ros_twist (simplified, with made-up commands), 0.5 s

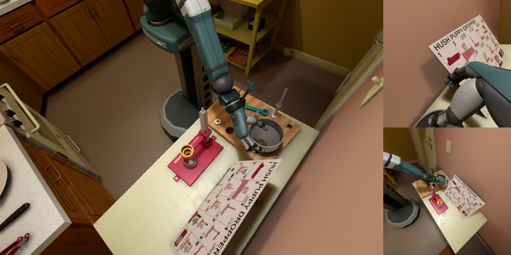R 179 751 176, -44 70 -57, 88 47 -10, 70, tips 15 4 125, 24 89 125, 7 89 126. Base. Camera 518 873 788, -26 -46 -85, -76 64 -11

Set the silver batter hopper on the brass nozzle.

twist: {linear: {x: -0.003, y: 0.005, z: -0.022}, angular: {x: 0.00, y: 0.00, z: 0.00}}
gripper: {position: 0.058}
thumb: {thumb_x: 0.002, thumb_y: 0.019, thumb_z: 0.000}
index: {index_x: 0.000, index_y: -0.022, index_z: 0.000}
middle: {middle_x: 0.000, middle_y: -0.024, middle_z: 0.000}
cmd_vel: {linear: {x: 0.000, y: 0.000}, angular: {z: 0.000}}
